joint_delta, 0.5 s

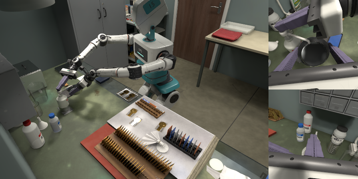R joints 100 13 -128 50 36 12 82, 800 -21 178, 72 62 -31, 65 -76 0, 0. L joints 99 14 -110 70 83 -29 27, 695 -50 112, 59 -49 -65, -64 -77 -1, 104. Torso joints 249. Base. Camera 787 1162 942, -35 -71 -60, -89 46 -3

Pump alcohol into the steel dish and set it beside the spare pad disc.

R494487483482500507513505 L497498502494506500492490
